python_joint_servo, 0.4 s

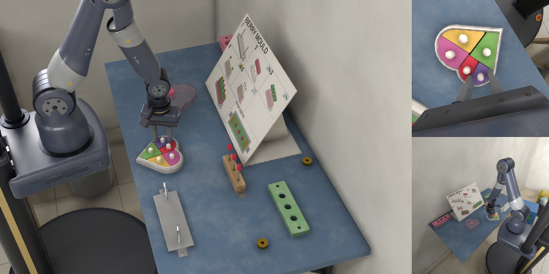R joints 13 37 122 0 21 -68, 338 -63 837, -1 0 -100, -83 56 0, 35. Torso joints 523. Base. Camera -51 -1261 2063, 29 65 -70, 90 -43 -3
arm.servo_j([0.221, 0.651, 2.134, -0.004, 0.362, -1.191])
arm.gripper.move(0.035)
torso.move(0.523)
base.move(0.000, 0.000, 0.000)

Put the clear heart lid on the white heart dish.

arm.servo_j([0.142, 0.518, 2.106, -0.002, 0.523, -1.113])
